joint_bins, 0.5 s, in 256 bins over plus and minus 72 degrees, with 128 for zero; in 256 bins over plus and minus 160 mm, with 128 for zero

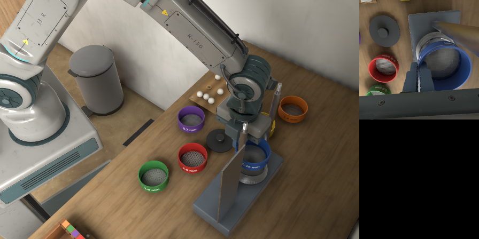R joints 35 37 -20 96 15 50 -73, 414 -403 134, 0 0 -100, 22 -98 0, 4. Torso joints 522. Base. Camera 58 -698 822, 33 51 -79, 80 -60 -5

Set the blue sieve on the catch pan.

129 132 129 129 129 123 127 0 128 128 128 128
